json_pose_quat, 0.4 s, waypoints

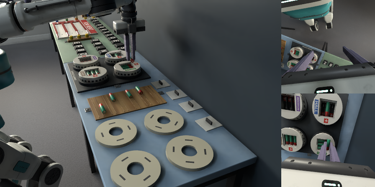R 557 -325 68, 0 0 -100, 85 -53 0, 13. L 328 89 285, 0 0 -100, 0 100 0, 128. Base. Camera -248 -979 483, 69 52 -51, 59 -81 -2
{"right": {"position": [0.557, -0.325, 0.068], "rotation": [0.001, 0.874, 0.486, -0.002], "gripper": 0.013}, "left": {"position": [0.328, 0.089, 0.285], "rotation": [0.000, 0.000, 1.000, 0.000], "gripper": 0.128}, "base": [0.000, 0.000, 0.000]}

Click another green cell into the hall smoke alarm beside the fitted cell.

{"right": {"position": [0.605, -0.243, 0.067], "rotation": [0.002, 0.874, 0.486, 0.001], "gripper": 0.000}}
